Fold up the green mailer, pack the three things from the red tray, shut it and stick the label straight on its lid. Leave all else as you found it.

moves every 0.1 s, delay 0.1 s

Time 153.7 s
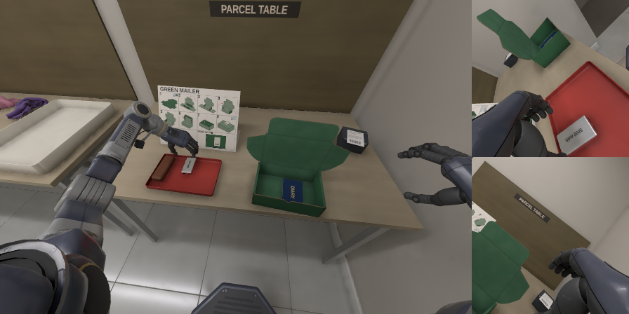C547 R601576301499576565499435576075t515502624i521592625m504592625r488592622l473593607e591627231 L452632381502598517401500514067t515494624i521412626m504412625r488412621l472410609e414592305 E509546

hold
hold
hold
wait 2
L499518500
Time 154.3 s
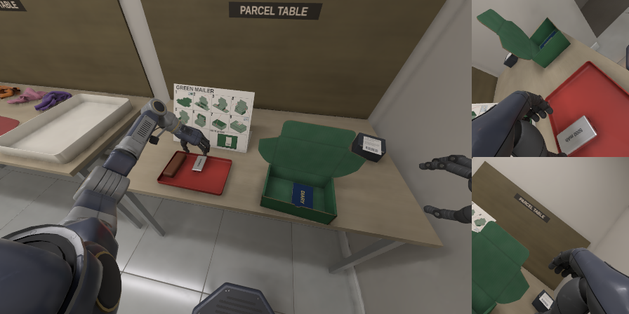C547 R603576298501576565501435576075t515502624i521592625m504592625r488592622l473593607e591627229 L457632382503598517401500517067t515494624i521412626m504412625r488412621l472410609e416592308 E511546

L499535500500501500500
L500537500
L500530500
L500525499
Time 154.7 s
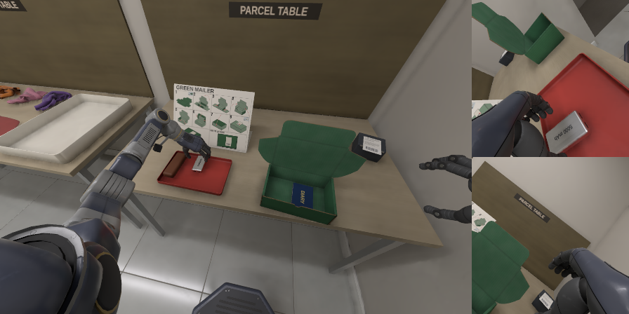C547 R603576298501576565501435576075t515502624i521592625m504592625r488592622l473593607e591627229 L456646383503599517402500517067t515494624i521412626m504412625r488412621l472410609e420597307 E511546

L500521498
L500513498
hold
hold
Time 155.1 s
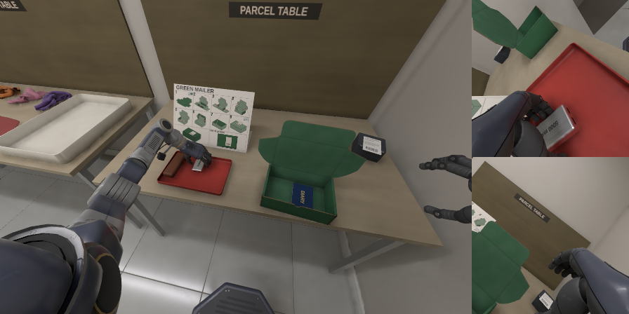C547 R603576298501576565501435576075t515502624i521592625m504592625r488592622l473593607e591627229 L456653383503599517402500518067t515494624i521413626m504412625r488412621l472410609e421599307 E511546

Lt500495500i500503500m500504500r500504500l500503500
Lt500488500i500511500m500512500r500512500l500511500
Lt500488500m500512500r500512500l500511500
Lt500489500i500511500m500512500r500512500l500511500
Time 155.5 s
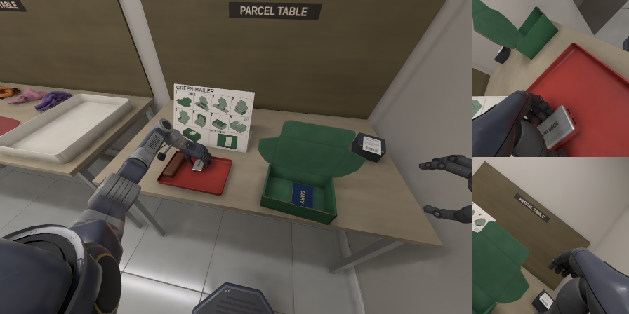C547 R603576298501576565501435576075t515502624i521592625m504592625r488592622l473593607e591627229 L457653383503598517402500518049t515484624i521419626m504422625r488422622l473420609e421599307 E511546

Lt500491500i500512500m500505500r500505500l500504500
Lt500499500i500501500m500500499r500501500l500502500
Lt500492498i500501499m500502499r500501500
Lt500485497i500504499m500504499r500502499
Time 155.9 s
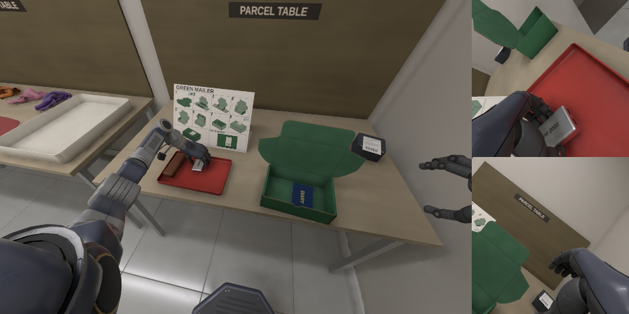C547 R603576298501576565501435576075t515502624i521592625m504592625r488592622l473593607e591627229 L456653383503598517402500518045t516483625i520423626m504423625r487424622l473425609e421599307 E511546

Lt500484497i500506499
Lt500483497i500509499m501508499l500502500
Ll500503500
hold
Lm500508498
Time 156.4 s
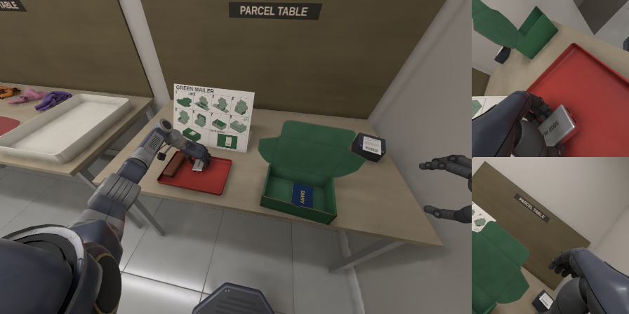C547 R603576298501576565501435576075t515502624i521592625m504592625r488592622l473593607e591627229 L456653383503598517402500517043t516481624i520423625m504424626r487424621l473428609e421599307 E511546

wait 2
L499488500
L499475500e493491502
L500467499e491488502
L502468497t498483497
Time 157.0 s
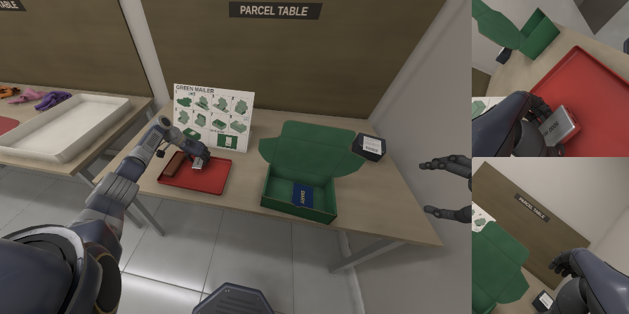C547 R603575298501576565501435576075t515502624i521592625m504592625r488592622l473593607e591627228 L456646383503599517402500517043t516482624i520423625m504424626r487424621l473428609e418596307 E511546

L513473492500501500500
L526480485500503500500
L540486477500504499500
L549490472500504499500e504511496
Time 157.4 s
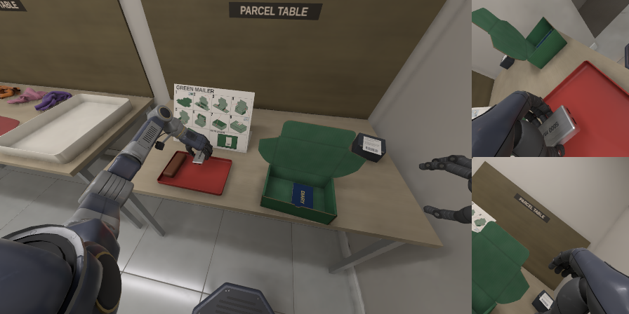C547 R603576298501576565501435576075t515502624i521592625m504592625r488592622l473593607e591627229 L465636378503598517402500520043t515482624i520424625m504424625r487424621l473428609e418598306 E511546

L552490471500505500500
L552488470500505500500
L551487470500504499500
L550485470500503499500
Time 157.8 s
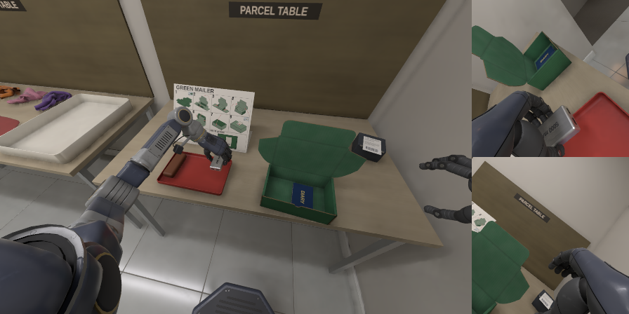C547 R603576298501576565501435576075t515502624i521592625m504592625r488592622l473593607e591627229 L488632366505598517404500527043t515482624i520424625m504424625r487424621l473428609e422601306 E511546

L550484470500503500500e516498509
L551484471500503500500e518495511
L552487474e524495512
L554492477500501499500e529496512
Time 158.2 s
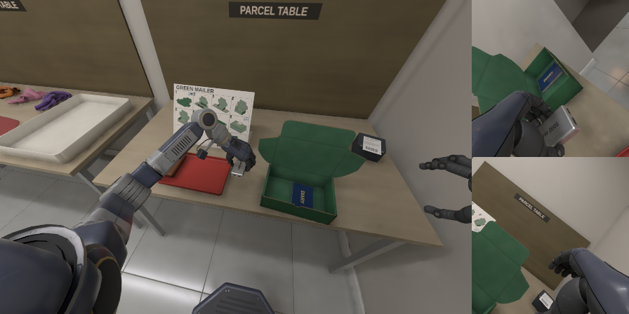C547 R603576298501576565501435576075t515502624i521592625m504592625r488592622l473593607e591627229 L510625353505598517405500531043t515482624i520424625m504424625r487424621l473428609e431600310 E511546

L556497481e533494513
L557502484500500500500
L555506488500499500500
L548508492
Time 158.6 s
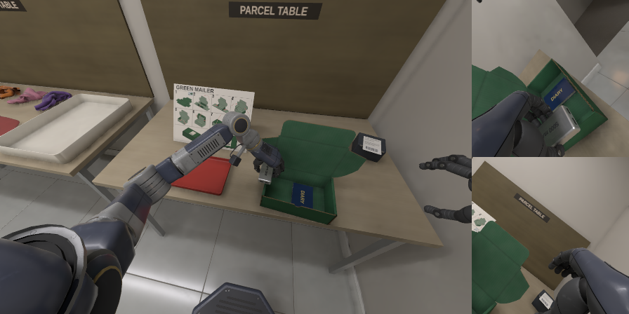C547 R603575298501576565502435576075t515502624i521592625m504592625r488592622l473593607e591627229 L536625345505599516405500531043t515482624i520424625m504424625r487424621l473428609e447597315 E511546

L528505495
hold
L498499500
hold
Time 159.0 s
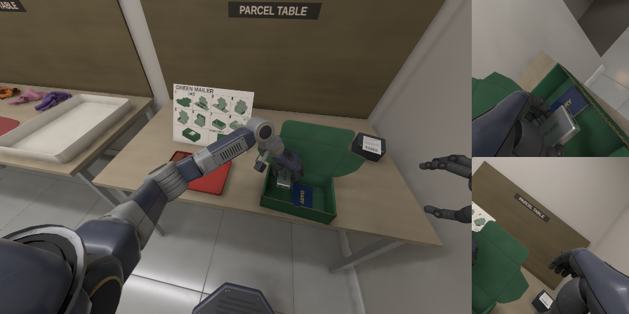C547 R603576298501576565502435576075t515502624i521592625m504592625r488592622l473593607e590627229 L546627344505599516405500531043t515482624i520424625m504424625r487424621l473428609e452597316 E511546

hold
hold
L500514499500499500500
L500529498e498511493
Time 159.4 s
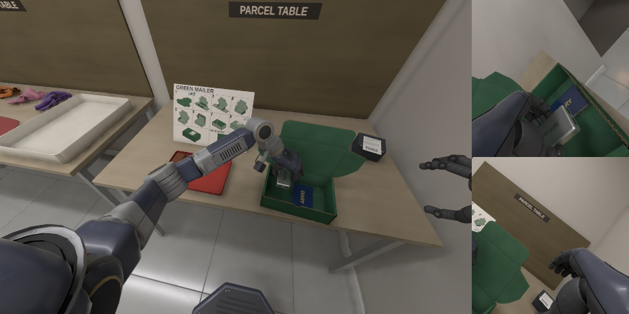C547 R603576298501576565502435576075t515502624i521592625m504592625r488592622l473593607e591627229 L546628344505598517405500531043t515482624i520424625m504424625r487424621l473428609e452598315 E511546

L500536498e498513492
L499537499
L499534499
L499529499
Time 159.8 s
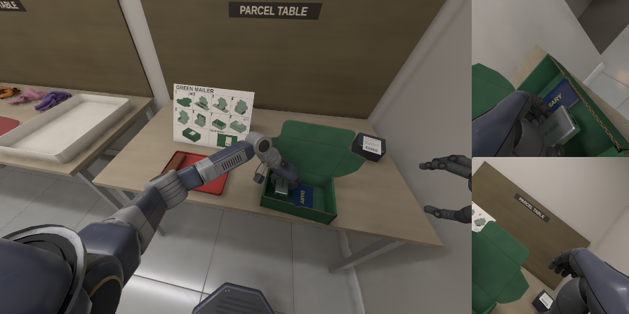C547 R603576298501576565502435576075t515502624i521592625m504592625r488592622l473593607e591627229 L547644344505599516405500530043t515482624i520424625m504424625r487424621l473428609e452604311 E511546

L499522499
L499515499t500487498i500506500m500506499r501502500
L499507499t500496500i500502500m500502500r500501500
Lt500501500i500499500m500499500r500499500l500499500
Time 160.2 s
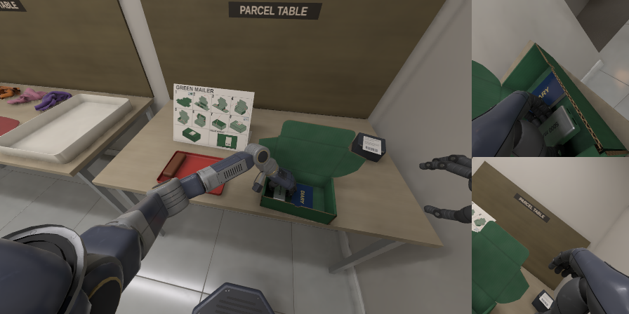C547 R603576298501576565502435576075t515502624i521592625m504592625r488592622l473593607e591627229 L547653344505599516405500530043t515482624i520424626m504424626r488424621l473428609e453607309 E511546

L498500499500499500500t500502500i500497500m500498500r500498500l500497500
Lt500502500i500496500m500496500r500496500l500496500
Lt500503500i500495500m500496500r500495500l500495500
Lt500506500i500492500m500495500r500494500l500491500
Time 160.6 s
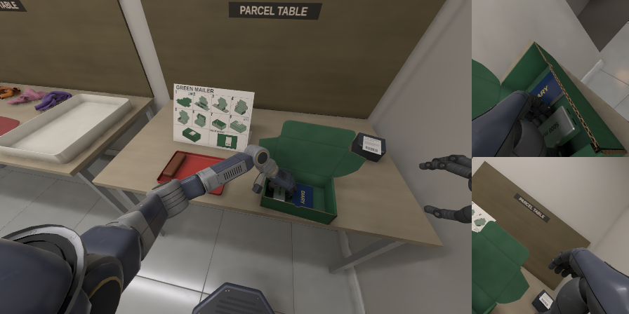C547 R603576298501576565502435576075t515502624i521592625m504592625r488592622l473593607e591627229 L547653344505599516404500529049t515485625i520421625m503421626r487421621l473424609e453607309 E511546

Lt500505500i501492500
Lt500503500i501493500l500494500
hold
Ll500498500
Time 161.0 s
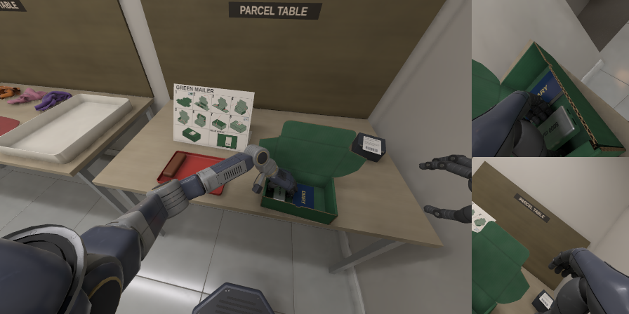C547 R603576298501576565502435576075t515502624i521592625m504592625r488592622l473593607e591627229 L547653344505599516404500529060t515490625i521413625m503417626r487416621l473415610e453607309 E511546

hold
Lt500499500i501500500
hold
Li500501500
hold
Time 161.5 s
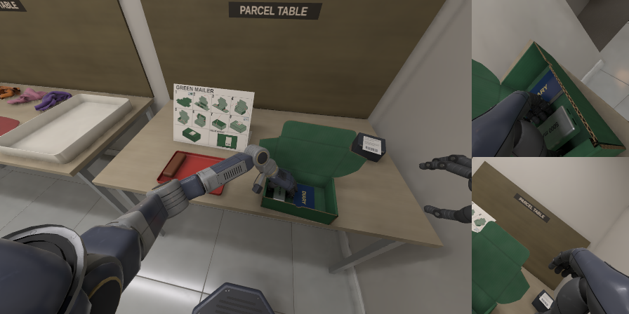C547 R603576298501576565502435576075t515502624i521592625m504592625r488592622l473593607e591627229 L547653344505599516404500529060t515490625i521413625m503417626r487416621l473414610e453607309 E511546

Li500502500
hold
L498499500i500502500
Li500502500
Li500502500
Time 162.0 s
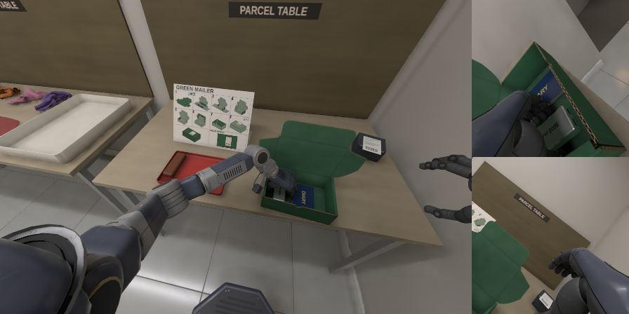C547 R603576298501576565502435576075t515502624i521592625m504592625r488592622l473593607e591627229 L546653344505599516404500529059t515490625i521414625m503417626r487416621l473414610e453607309 E511546

hold
hold
L499481499
L499463499e498485511
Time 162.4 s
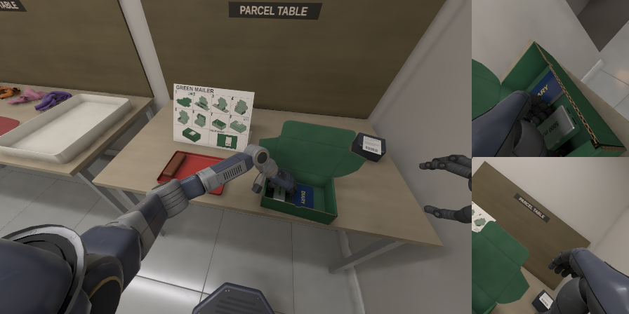C547 R603576298501576565502435576075t515502624i521592625m504592625r488592622l473593607e591627229 L546652344505599516404500529058t515490625i521415625m503417626r487416621l473414610e452606310 E511546

L499456499i500501500
L499457499t500501500m501499500r500499500
L496459500502500500500
L489463501504500501500
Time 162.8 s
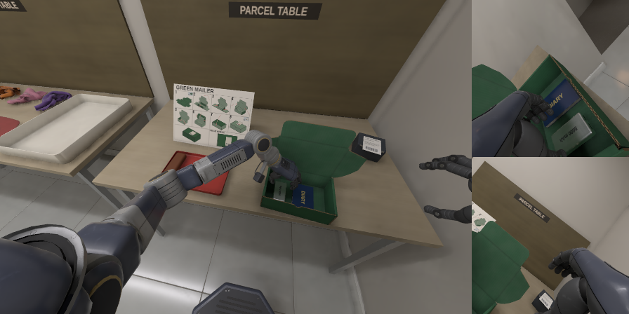C547 R603576298501576565502435576075t515502624i521592625m504592625r488592622l473593607e591627229 L546633344505598517404500529059t515490625i521416625m504416626r487416621l473414610e451599315 E511546

L469476507510500504500e477490505
L451488512516500505500e462497498
L442495514515499505500e456504491
L441498514512499504500e458506487
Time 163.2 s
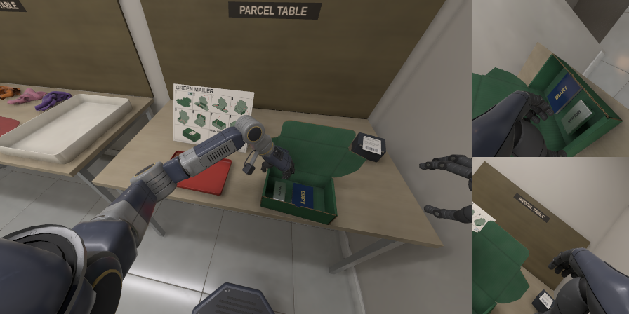C547 R603576298501576565502435576075t515502624i521592625m504592625r488592622l473593607e590627229 L530624348500594534405489528059t515490625i521416625m504416626r487415621l473414610e437598314 E511546

L442501515509500503500e460507483
L442502516506500502500e463507480
L442504516503499502500e466506479
L443505516502499501500e470505479
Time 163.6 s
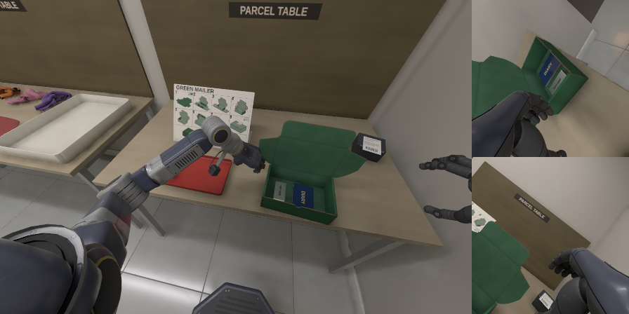C547 R603576298501576565501435576075t515502624i521592625m504592625r488592622l473593607e591627229 L505625356496589546405482525059t515490625i521416625m504416626r487415621l473414610e420601305 E511546

L442505517
L442505517499500500500
L442505518497499499500
L442505518495499499500
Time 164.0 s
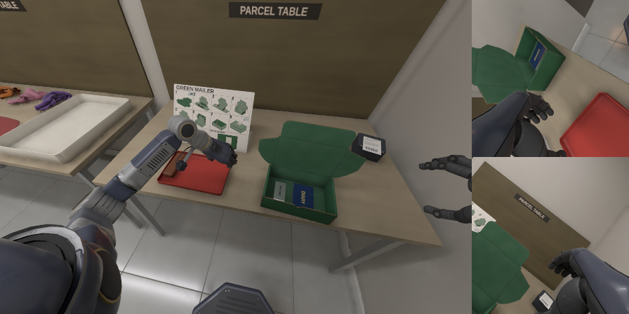C547 R603576298501576565501435576075t515502624i521592625m504592625r488592622l473593607e591627229 L479627364496589546405483525059t515490625i521416625m504416626r487415621l473414610e410603296 E511546

L442505518494499499500e486490496
L443504519493499498500e488486501
L442503520491499497500e494483508
L444503519490500497500e498479514
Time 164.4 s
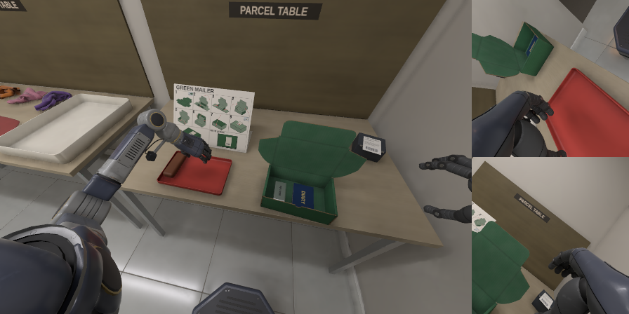C547 R603575298501576565501435576075t515502624i521592625m504592625r488592622l473593607e591627229 L453629372498593536404488525059t515490625i521416625m504416626r487415621l473414610e405597296 E511546

L454503516491500497500e502478517
L463502513491499498500e506477519
L467502511492499498500e509475523
L470501510493500498500
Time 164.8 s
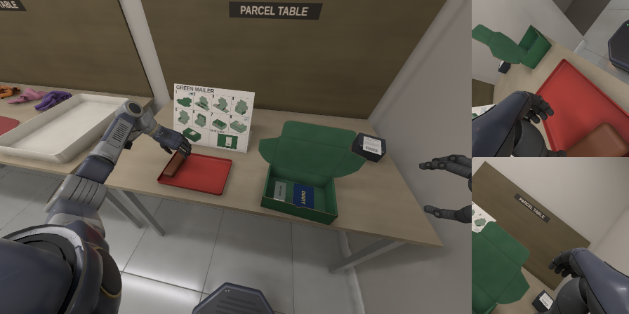C547 R603575298501576565501435576075t515502624i521592625m504592625r488592622l473593607e591627229 L434631379503597522403497526059t515490625i521416625m504416626r487415621l473414610e407587304 E511546

L482500505496500499500
L494500501
hold
hold
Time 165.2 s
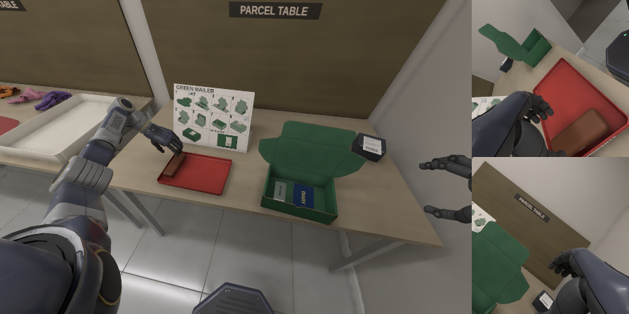C547 R603575298501576565501435576075t515502624i521592625m504592625r488592622l473593607e591627229 L427631381505598517403500526059t515490625i521416625m504416626r487415621l473414610e410583308 E511546

hold
hold
hold
L501499498
hold
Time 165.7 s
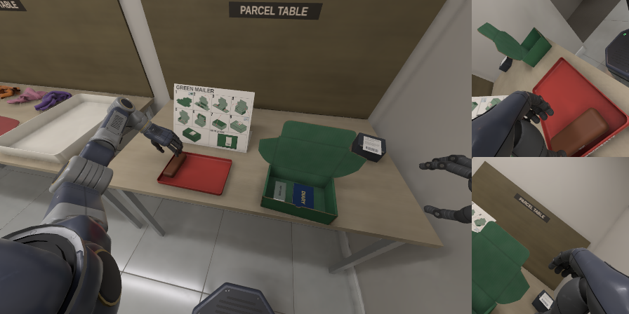C547 R603575298501576565501435576075t515502624i521592625m504592625r488592622l473593607e591627229 L428631381505598517403500526059t515490625i521416625m504416626r487415621l473414610e409583308 E511546

hold
hold
L500518498500499500500
L500534497
L501533498500499500500
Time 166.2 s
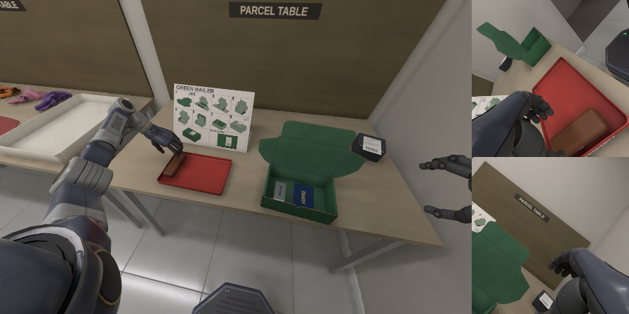C547 R603575298501576565501435576075t515502624i521592625m504592625r488592622l473593607e591627229 L427637380504598517403500525059t515490625i521416625m504416626r487415621l473414610e410586307 E511546

L500524499
L500518498
L501514498500500500500
L503509498
